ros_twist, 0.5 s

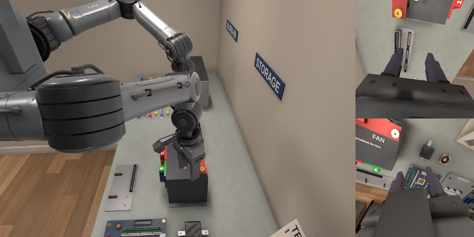R 521 -73 266, 0 0 -100, 54 -84 0, 50. L 521 252 265, 0 0 -100, -100 3 0, 50. Base. Camera 499 -557 806, -1 82 -58, 100 -2 -4

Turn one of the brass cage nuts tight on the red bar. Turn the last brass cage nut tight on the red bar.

finished: true
